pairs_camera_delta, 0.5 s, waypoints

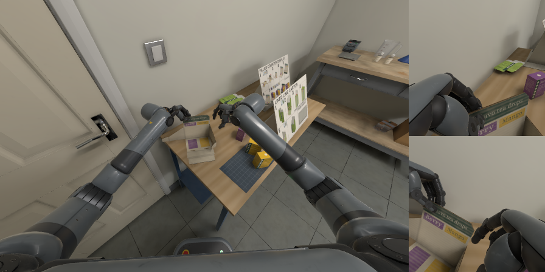R 70 -73 687, -31 62 73, -27 -79 55, 31, tips 16 14 123, 26 78 125, 6 43 75, -13 40 67. L -87 -89 740, 59 48 65, 4 78 -62, 0, tips 20 -47 119, 25 -61 125, 6 -58 123, -13 -54 121. Base. Camera 639, 0 -67 -75

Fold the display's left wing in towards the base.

R: position x=-43 y=-64 z=+38 rotation rx=-12.1 ry=-10.2 rz=+11.4 grip=+8 thumb thumb_x=+0 thumb_y=-6 thumb_z=+0 index index_x=+0 index_y=+6 index_z=+0 middle middle_x=+0 middle_y=+0 middle_z=-1 ring ring_x=+0 ring_y=+0 ring_z=+0 | L: position x=+0 y=+15 z=+14 rotation rx=-1.9 ry=-0.3 rz=+0.5 thumb thumb_x=+1 thumb_y=-20 thumb_z=-11 index index_x=-2 index_y=+20 index_z=-8 middle middle_x=+0 middle_y=+8 middle_z=-3 ring ring_x=+0 ring_y=+4 ring_z=-2 | base forward=+0 left=+0 turn_left=+0.0
